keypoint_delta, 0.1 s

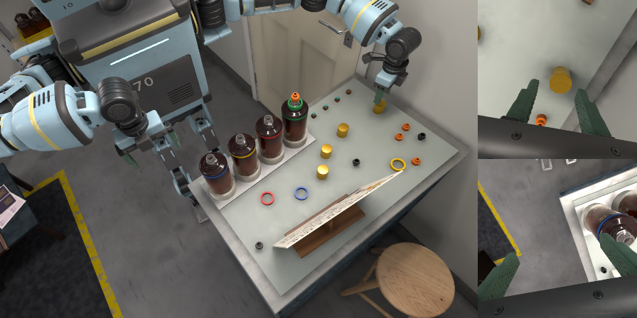R -307 622 412, 0 100 1, 89 0 46, 110. L 383 814 708, -1 100 0, 69 1 73, 50. Base. Camera 910, -12 85 51, 99 14 0

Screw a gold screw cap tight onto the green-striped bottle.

R500500500 L505516501502500501503501501 B500500500
